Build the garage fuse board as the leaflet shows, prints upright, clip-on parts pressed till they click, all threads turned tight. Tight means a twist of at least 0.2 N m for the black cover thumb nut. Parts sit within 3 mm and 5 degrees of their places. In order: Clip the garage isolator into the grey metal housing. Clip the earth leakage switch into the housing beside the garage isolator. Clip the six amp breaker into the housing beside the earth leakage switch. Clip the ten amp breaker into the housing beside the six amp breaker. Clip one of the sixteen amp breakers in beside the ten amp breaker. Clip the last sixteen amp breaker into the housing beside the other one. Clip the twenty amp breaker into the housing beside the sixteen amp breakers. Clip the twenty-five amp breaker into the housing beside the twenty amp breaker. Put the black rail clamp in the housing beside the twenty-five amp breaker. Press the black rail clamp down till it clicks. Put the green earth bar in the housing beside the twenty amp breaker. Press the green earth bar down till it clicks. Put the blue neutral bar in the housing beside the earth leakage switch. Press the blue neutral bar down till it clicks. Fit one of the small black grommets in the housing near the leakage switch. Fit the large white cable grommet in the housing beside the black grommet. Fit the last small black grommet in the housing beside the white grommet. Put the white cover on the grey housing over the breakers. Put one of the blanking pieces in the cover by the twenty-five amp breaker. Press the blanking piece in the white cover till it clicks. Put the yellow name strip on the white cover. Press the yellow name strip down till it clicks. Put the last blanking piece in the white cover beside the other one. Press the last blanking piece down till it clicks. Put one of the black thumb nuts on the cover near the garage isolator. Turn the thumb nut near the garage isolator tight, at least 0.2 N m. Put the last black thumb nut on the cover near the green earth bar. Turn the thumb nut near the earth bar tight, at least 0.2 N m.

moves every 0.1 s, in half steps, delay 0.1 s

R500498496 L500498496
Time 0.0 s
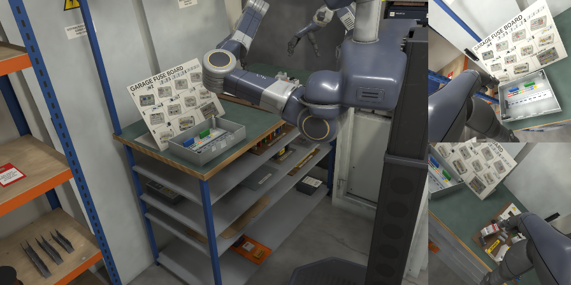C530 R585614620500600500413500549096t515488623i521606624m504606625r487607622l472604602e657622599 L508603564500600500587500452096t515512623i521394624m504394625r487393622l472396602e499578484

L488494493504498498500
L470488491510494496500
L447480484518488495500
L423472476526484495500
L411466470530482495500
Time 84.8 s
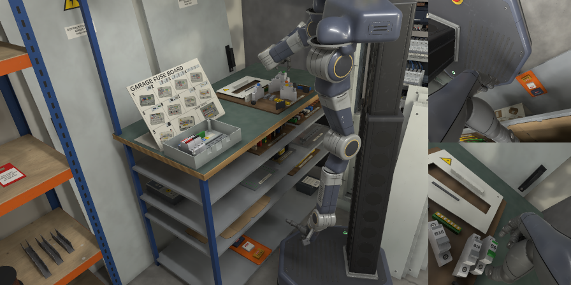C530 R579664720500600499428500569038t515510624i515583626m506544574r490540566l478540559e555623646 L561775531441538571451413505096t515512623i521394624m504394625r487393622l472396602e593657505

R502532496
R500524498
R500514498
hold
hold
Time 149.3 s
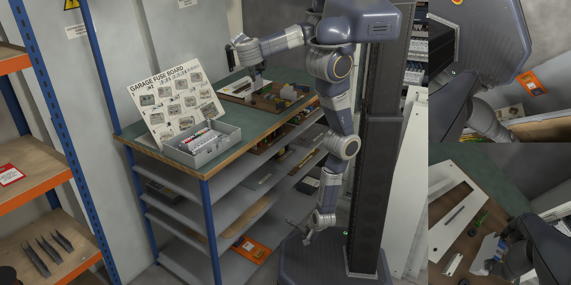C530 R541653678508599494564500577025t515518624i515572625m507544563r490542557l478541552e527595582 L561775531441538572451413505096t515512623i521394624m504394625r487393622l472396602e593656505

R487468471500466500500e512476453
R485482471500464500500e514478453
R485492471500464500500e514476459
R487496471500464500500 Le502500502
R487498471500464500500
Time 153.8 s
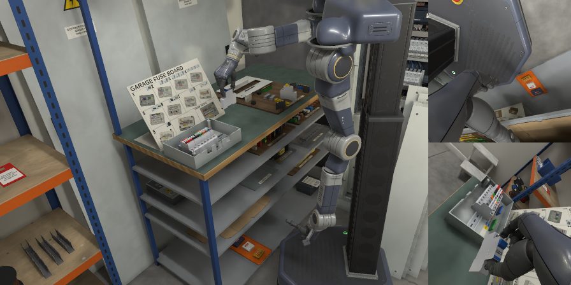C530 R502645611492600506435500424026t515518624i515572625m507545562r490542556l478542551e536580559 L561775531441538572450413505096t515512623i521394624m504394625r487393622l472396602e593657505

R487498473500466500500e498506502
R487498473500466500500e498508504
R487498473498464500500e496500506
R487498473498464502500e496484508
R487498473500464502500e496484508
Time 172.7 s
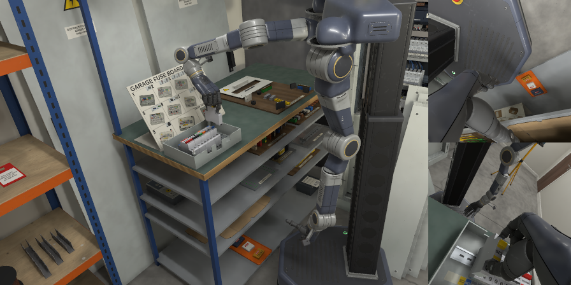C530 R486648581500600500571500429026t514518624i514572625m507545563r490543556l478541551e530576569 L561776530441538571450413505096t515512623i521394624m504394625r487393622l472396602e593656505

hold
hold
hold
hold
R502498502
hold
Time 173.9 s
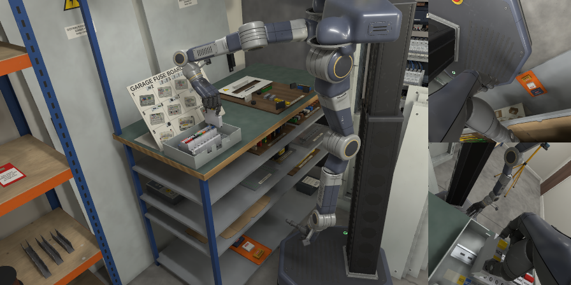C530 R486652581501600501573500431026t514518624i514572625m507545563r490543556l478541551e530579570 L561776530441538572450413505096t515512623i521394624m504394625r487393622l472396602e593656505

R504558502
R502552500
R500540498
R500528498
R502520498
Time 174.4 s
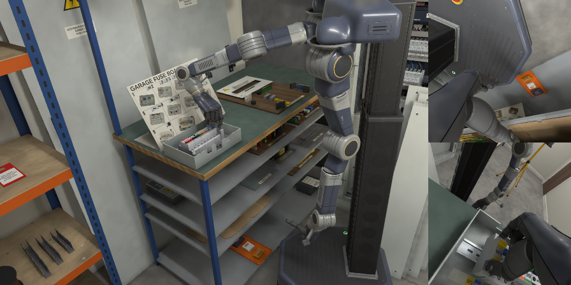C530 R486668581501600501573500432026t514518624i514572625m507545563r490543556l478541551e529589574 L561776530441538571450413505096t515512623i521394624m504394625r487393622l472396602e592656505

R502518498
R502518500
R502522500
R502532502
R502536502t500517497i503486497
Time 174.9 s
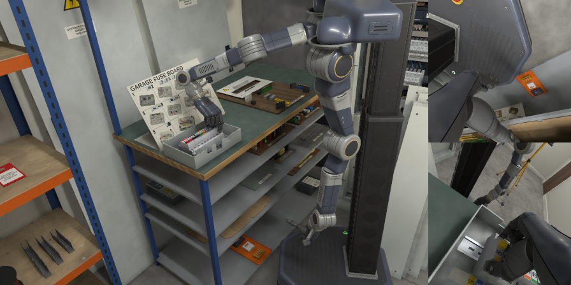C530 R486671580501600501573500432026t514517624i514571625m507545563r490543556l478541551e528591575 L561775530441537571451413505096t515512623i521394624m504394625r487393622l472396602e592656505

R502542502500500500500t502517497i503485497
R502546504
hold
hold
R500532506
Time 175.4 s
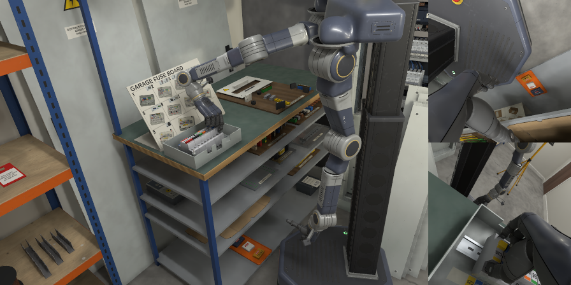C530 R486671580500600501573501432027t516515624i516570624m507545563r490543556l478541551e528592575 L561775530441537571451413505096t515512623i521394624m504394625r487393622l472396602e592656505

R500518506e496504506
R502504506e496490502
R502492504e498492496
R504490502e500492496
Re498494500
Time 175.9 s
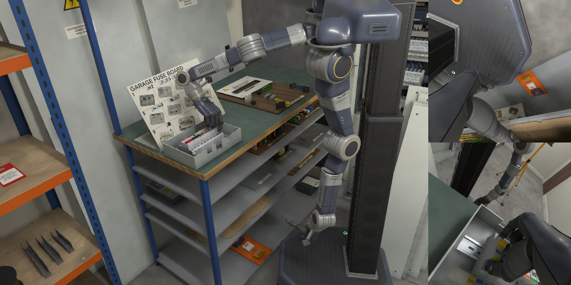C530 R485671580501600501573500432026t516518624i516572625m507545563r490543556l478541551e528590575 L561776530441538571450413505096t515512623i521394624m504394625r487393622l472396602e593657505

R504492502
hold
Rt501512499i501487498
Rt500504500i500495500
R504492500t500499500i500501500
R504492500t500498499i500502499
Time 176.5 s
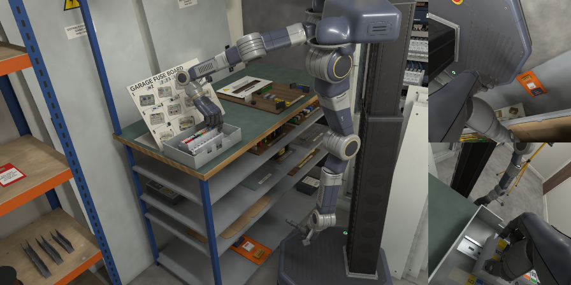C530 R486670581501600501573500432027t515517624i515573626m507545563r490543556l478541551e528590575 L561775530441538572450413505096t515512623i521394624m504394625r487393622l472396602e593656505

R502492500t501497499i501503499
R504486502500502500500t500496500i500504500
R510480506500504500500t500494500i500508500m500499505r500498504l500499504
R523474517502514498500t500497500m500498507r500499504l500499503
R537474530502526498500i500504500m500499507r500498507l501498505
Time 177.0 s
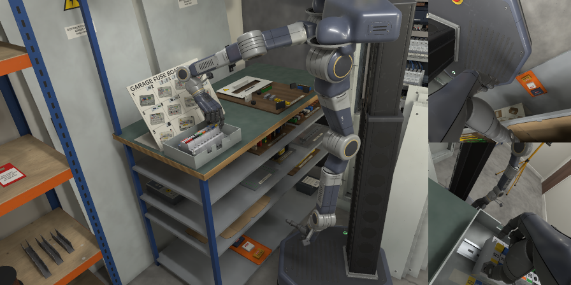C530 R488665582502600501569500428037t515510624i515582625m507544568r490541559l478541553e529585572 L561776530441538571450413505096t515512623i521394624m504394625r487393622l472396602e593656505

R546482536502532498500m500500506l500500503
R548492538502534496500t500500501r500500503l500500503
R546498538502534496500r500500502l500500502
R546500538502532496500m500500501r500500502
R546500538502532498500r500500502l501500501e500484502
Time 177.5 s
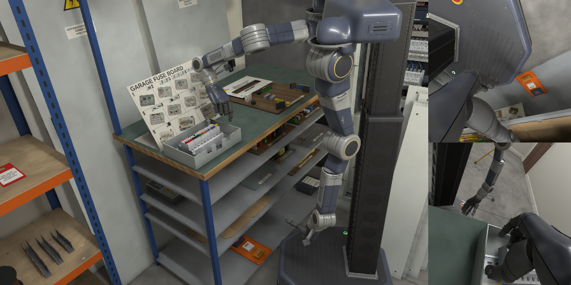C530 R499663592504600502546500411038t515510625i515583625m507543573r490541564l478540558e531580568 L561775530441538571450413505096t515512623i521394624m504394625r487393622l472396602e593656505

R548500538502534498500l501500501e498480508
R548498538500534496500r500500501e495488512
R546498538500532496500l500499501
R546500538500532496500
R548500538500534496500
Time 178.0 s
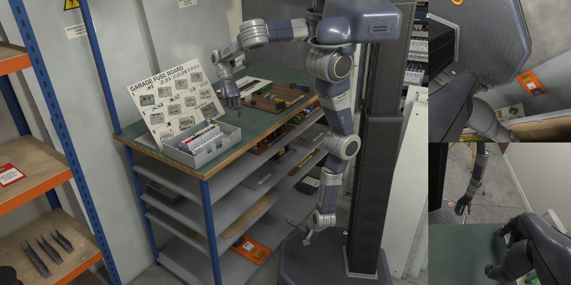C530 R513663603508600501512500401038t515510625i515583625m507543574r490540566l478539559e530577570 L561775530441538571451413505096t515512623i521394624m504394625r487393622l472396602e593656505

R548500538500534496500
R546500540500534496500
R548500538500532496500e489496532
R548500538500532496500e488494535
R546498538500534496500
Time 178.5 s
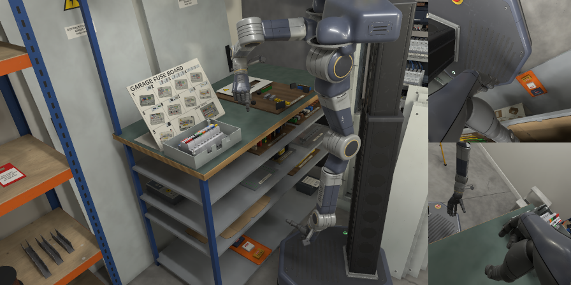C530 R526663614511599497480500402038t515510625i515583625m507543574r490540566l478539559e527576578 L561775530441538571451413505096t515512623i521394624m504394625r487393622l472396602e593656505

R546498538500534496500
R548500538500532496500
R548500538498532498500
R548500538498534498500
R546500540498534496500e491504558
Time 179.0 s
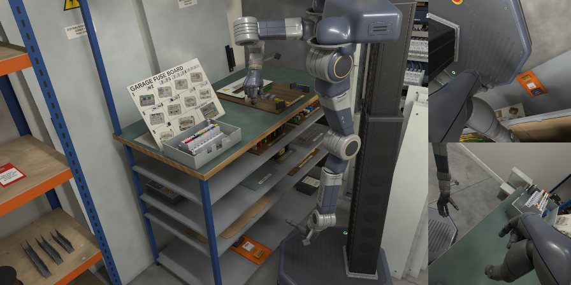C530 R538663623512599493452500412038t515510625i515583625m507543574r490540566l478539559e525578588 L561775530441538571450413505096t515512623i521394624m504394625r487393622l472396602e593656505

R546498538498532496500e495504562
R548498538498532498500e497508564
R548500538498534498500e501512566
R548500538498534498500e505512570
R548500538498532498500e509512570
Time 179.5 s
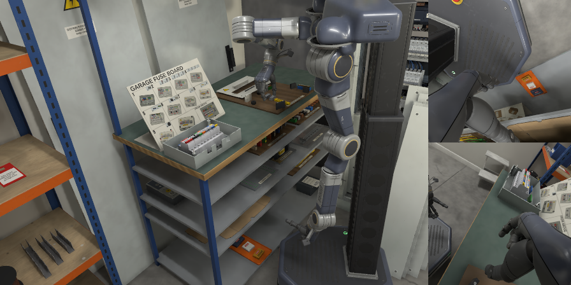C530 R551663634512598487426500432038t515510625i515583625m507543574r490540566l478539559e524580606 L561776530441538571450413505096t515512623i521394624m504394625r487393622l472396602e592656505

R548502538498532496500
R546510536498532496500
R543518532498530498500
R529522521498520500500
R514520509500510500500
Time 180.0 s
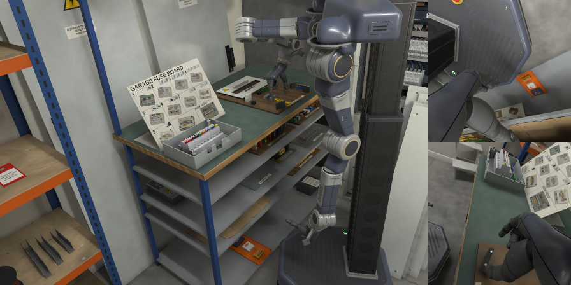C530 R563666644509598481410500457038t515510625i515583625m507543574r490540566l478539559e528585625 L561775531441538571451413505096t515512623i521394624m504394625r487393622l472396602e592656505

R506512500
hold
hold
hold
hold
R500518500t500498499i500502500
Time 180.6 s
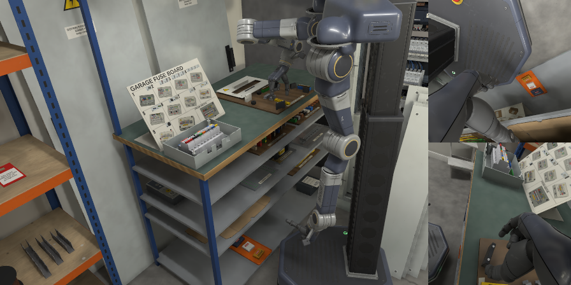C530 R564668644509598481409500459037t515510625i515583625m507543574r490540566l478539559e529587628 L561775531441538571451413505096t515512623i521394624m504394625r487393622l472396602e592656505

R500536500e506516510
R502540498t500499500
R500534498500500502500
R500518498
hold
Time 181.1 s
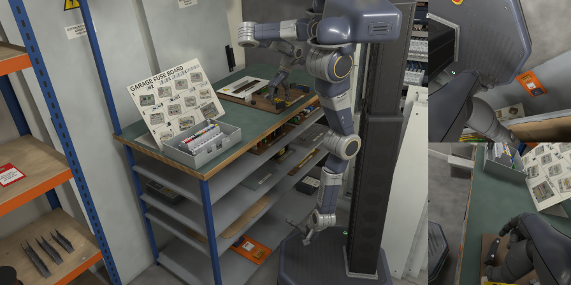C530 R564677645508598481409500459040t515509624i515585625m507543574r490540566l478539559e530592630 L561775531441538571450413505096t515512623i521394624m504394625r487393622l472396602e593657505

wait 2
R502500498
Rt500504500i500495500
Rt500505500i500494500
Ri500494500
Rt500503500i500495500
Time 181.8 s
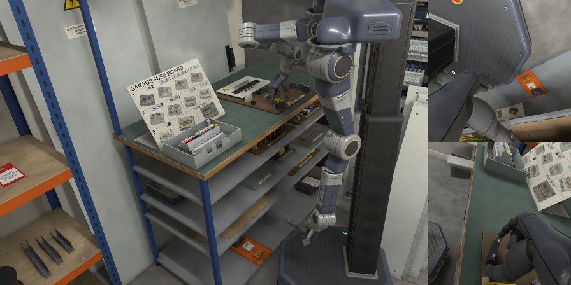C530 R564677645508598481409500459034t515513624i515580625m507543574r490540566l478539559e531592630 L561775531441538571451413505096t515512623i521394624m504394625r487393622l472396602e593657505

Rt500503500i500495500
Rt500503500i500496500
Rt500499500i500501500
Rt500504500i500497500r500500499
Rt501507499i501493499m500500497r500500497l501501498
R502496498
R502490498t501508499i501492499m500500497r500500497l501501497
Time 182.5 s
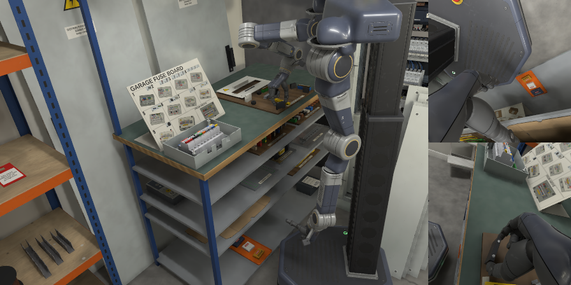C530 R564677645508598481409500459029t515515625i515575625m507543573r490540565l479539559e531592630 L561775531441538571451413505096t515512623i521394624m504394625r487393622l472396602e593657505

R500470498t500508499m500500497r500500497
R500448498m500500497r500500497l500500498
R502426498m500500497r500500497l500500498e494448492
R502412498e500412500
R500404498m500500497r500501498l500501498e512380505
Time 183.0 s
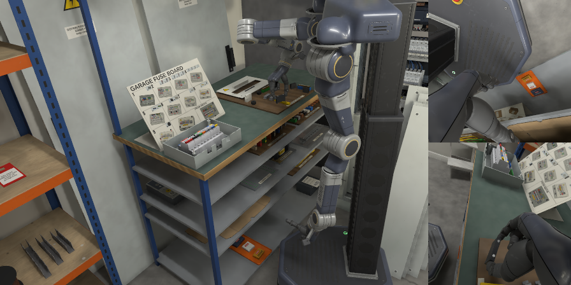C530 R564666645508598481409500459028t515516624i515575625m507544568r490540560l479540555e529585628 L561775531441538572451413505096t515512623i521394624m504394625r487393622l472396602e592656505

R502402498e522370499
R504402500e519396483
R502404498m500501499r500501499l500501499e514424467
R498404496e502454456
R490406490500504500500e489486445
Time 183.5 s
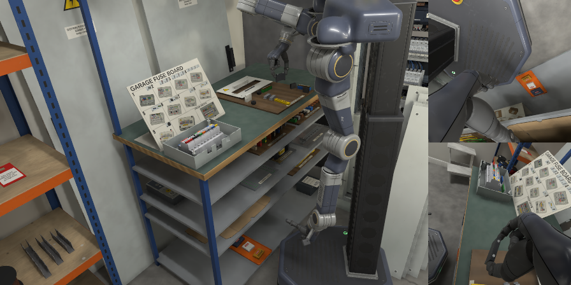C530 R564640645508598481409500459028t515516624i515575625m507544565r490542558l478541553e534556625 L561775531441538571451413505096t515512623i521394624m504394625r487393622l472396602e593656505

R469422473500514500500e479502425
R446444453498524500500e477508399
R431470441498532500500e484508377
R425490434500536500500e494518362
R423498432500536500500e509528348
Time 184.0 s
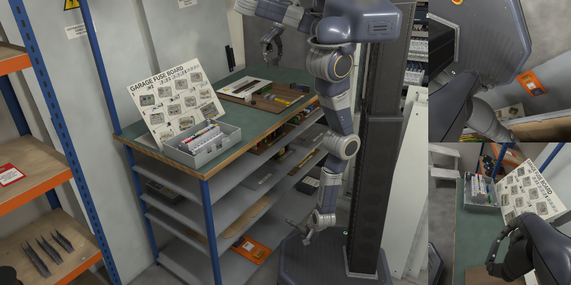C530 R552622636505598480403500475028t515516624i515575625m507544564r490542558l478542552e529554601 L561776531441538571450413505096t515512623i521394624m504394625r487393622l472396602e592656505

R423500432500536500500e525548341
R423500434500536500500e544566338
R423500434500536502500e567572341
R423500432500538502500
R423498432500538502500
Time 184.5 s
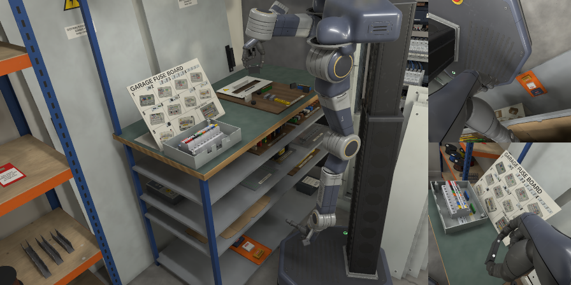C530 R530622618499598480400501510028t515516624i515575625m507544564r490542558l478542552e539569557 L561776530441538571450413505096t515512623i521394624m504394625r487393622l472396602e593656505

R423498434500538502500
R423500434500536500500e608542427
R421500434500536500500e595536448
R421502434500538502500e578538464
R423504434500538502500e557538477
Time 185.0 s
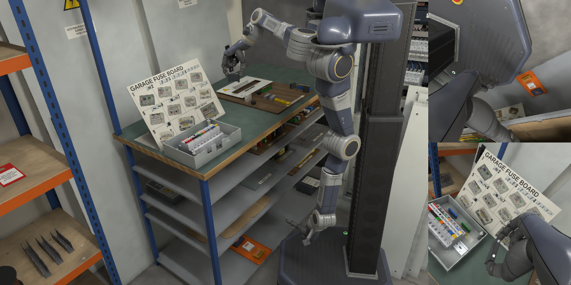C530 R508621599492598481410501543028t515516624i515575625m507544564r490542558l478542552e568581531 L561775530441538571450413505096t515512623i521394624m504394625r487393622l472396602e592656505

R427510437500536502500e535536490
R440534449500530502500e516542499
R458562466500522502500e510548502
R479580483
R496584496498504500500
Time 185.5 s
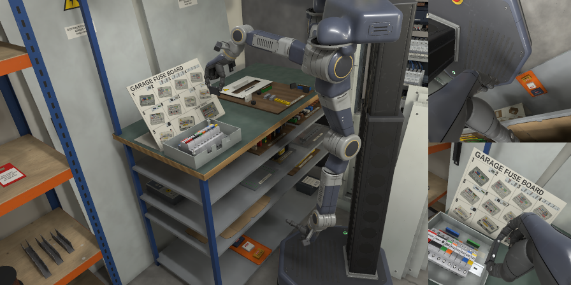C530 R489629584486598485426499567028t515516624i515575625m507544564r490542558l478542552e577592528 L561776530441538572450413505096t515512623i521394624m504394625r487393622l472396602e592656505

R504584502
R504582502e512544507
R504568502500500502500e510532506
R504548502
R502524500
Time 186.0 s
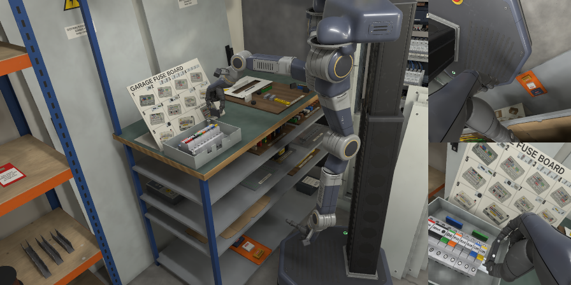C530 R488653584486598485427500569028t515516624i515575625m507544564r490542558l478542552e580606531 L561775530441538572450413505096t515512623i521394624m504394625r487393622l472396602e592656505

R502506500
hold
hold
hold
R506516504
R508536508500502502500
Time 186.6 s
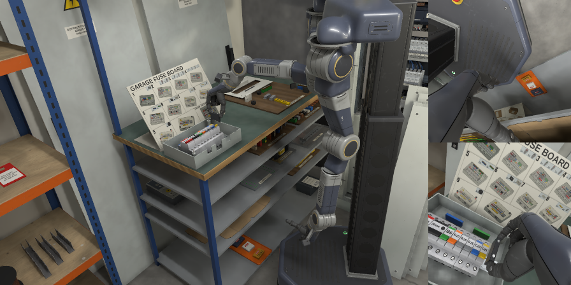C530 R488655584485598485427500569028t515516624i515575625m507544564r490542558l478542552e580606531 L561776530441538571450413505096t515512623i521394624m504394625r487393622l472396602e592656505

R506550506t501507500
R504558504
R502560502e502526510
R502554500
R502540500
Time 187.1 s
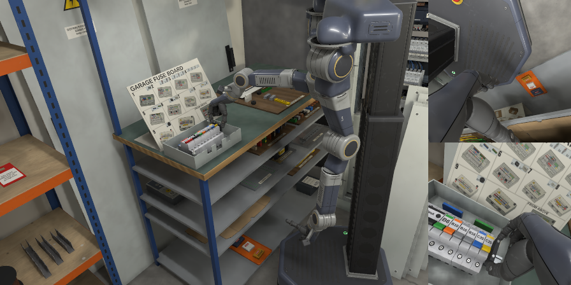C530 R489669585485598485428499569029t515516625i515574625m507544564r490542558l478542552e582614533 L561776530441538571450413505096t515512623i521394624m504394625r487393622l472396602e592656505

R500528498
R500522498
R502518500
hold
R502502500
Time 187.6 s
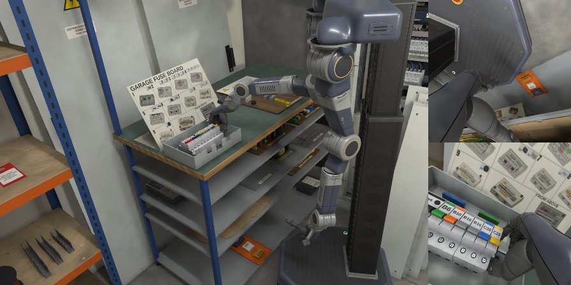C530 R488678584484598485428499569029t515516625i515574625m507544564r490542558l478542552e582618535 L561776530441538571450413505096t515512623i521394624m504394625r487393622l472396602e593656505

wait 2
R502500500t500506499i500495499
Rt500502500i500498500
R502498500t500499500i500501500
R502494500t500498500i500502500
R504486500t500497500i500503500
R504478500498498498500t500496500i500504500
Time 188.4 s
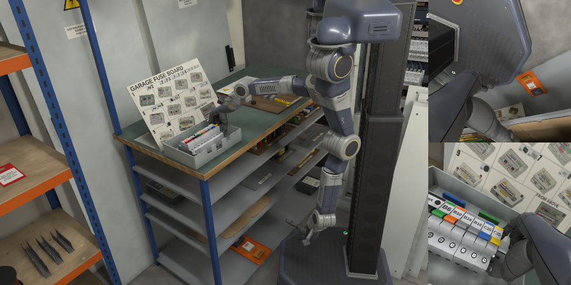C530 R488677584485598485428499569031t515514625i515577625m507544564r490542558l478542552e582618535 L561776530441538571450413505096t515512623i521394624m504394625r487393622l472396602e593657505

R504476500i500505500m500499504r500500502l500499501
R504478500t500499500m500499507l501498505
R502486500m500499507r500498506l500499504
Rm500500505l500500503
Rr500499505l500500502
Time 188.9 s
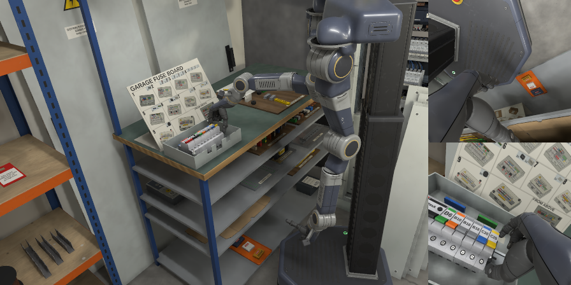C530 R489672584486598484427500569036t515511625i515582625m507543572r490541562l478540556e582615534 L561776530441538571450413505096t515512623i521394624m504394625r487393622l472396602e593656505

Rm500500502r500500502
Rt500504500i500496500r500500502l501499502
R502500500t500511500i500488500
R502502500t500511500i500488500
Rt500511500i500489500l500500501
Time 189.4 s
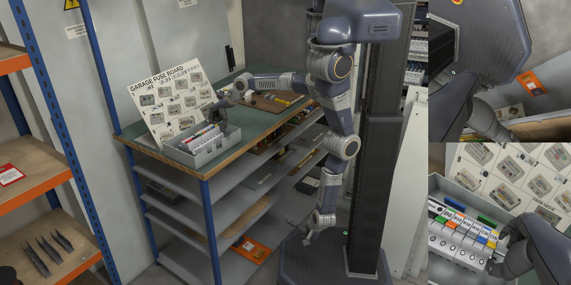C530 R489673584486598484427501569025t515518625i515574625m507543574r490540566l479539559e582615534 L561776530441538571450413505096t515512623i521394624m504394625r487393622l472396602e593656505

R502502500t500504500i500495500
R502502500t500504500i500497500
R502502500t500503499i500497499r500500499
R502502500t500507498i501492498m500500498r500500497l500500498
Rt500501500i500500501m499500500r499500500l500499500
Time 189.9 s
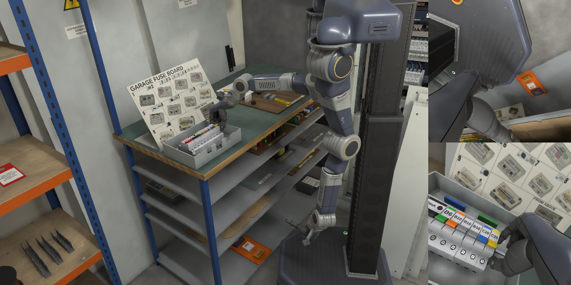C530 R489674584486598484427501569012t515527624i515565625m507543574r490540566l479539560e582616534 L561776530441538571450413505096t515512623i521394624m504394625r487393622l472396602e593656505

R502502502i500503501r500500501
R502504502l500500501
R504512500
R504524500i499502500
R504534500e500508504
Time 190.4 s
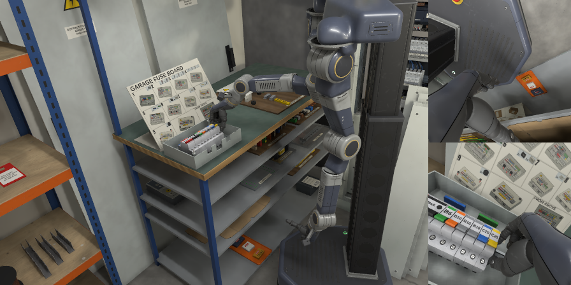C530 R489674584485598484427500569011t515528624i516565625m506543574r490540566l478539560e582616534 L561775530441537572451413505096t515512623i521394624m504394625r487393622l472396602e593656505

R502542502
R502548502t499499500
R502552502t499502500i499499500
R502554500t499506499i500495499m501500497r500500497l501500497
R502550500
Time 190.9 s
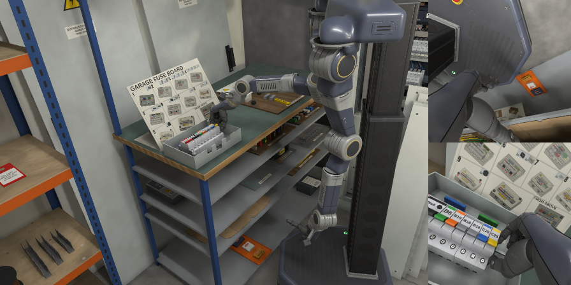C530 R489674584483597484427499569012t516527623i516565625m506543574r490540566l478539560e581617535 L561775530441537572451413505096t515512623i521394624m504394625r487393622l472396602e592656505

R502538500t500507499m500500497r500500497
R502524500m500500497r500500497l501500497
R502504500
R502488500m500500497r500500497l500500498
R504484500t500502500m500500497l500501498
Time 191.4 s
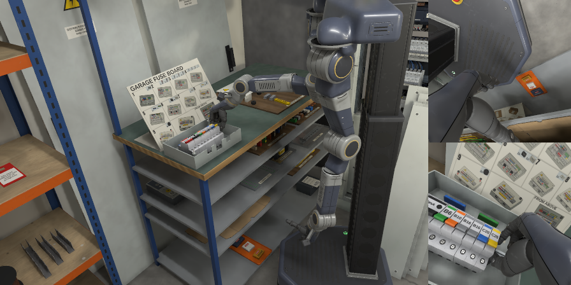C530 R489674584486598484427501569005t516533623i516563624m507543569r491540561l479539555e581616534 L561776530441538571450413505096t515512623i521394624m504394625r487393622l472396602e593657505

R504488500t499494502i499504501m500500506r499500505l500501504
Rr499501505l500501504
hold
Rr500500502l500500502
hold
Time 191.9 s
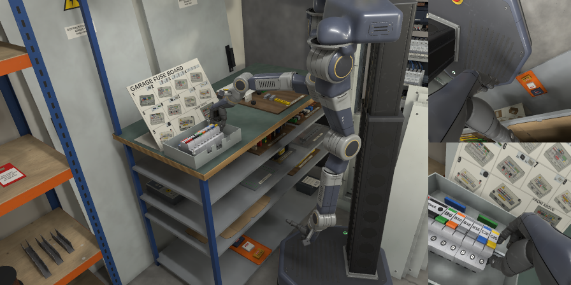C530 R489672584486598484427500569012t515528624i515566625m507543574r490540565l479540558e582615534 L561775530441538571450413505096t515512623i521394624m504394625r487393622l472396602e593656505

R502490500t500494500i500506500l500499501
R504468500t500485500i500515500
R504444500t500478500i500522500
R502424500t500478500i500521500
R504412508500498500500e487454485
